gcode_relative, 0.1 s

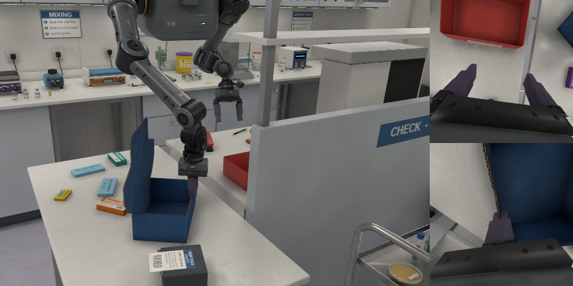R 532 -173 84, 0 0 -100, -52 -85 0, 3. L 236 129 225, 37 -6 -93, 0 -100 7, 94. Base. Camera 1613 -672 725, -82 44 -36, 46 89 3

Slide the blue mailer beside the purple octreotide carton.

T1 G91 G1 X-7.9 Y6.3 Z0.0 A0.0 B0.0 C3.9 S0.0
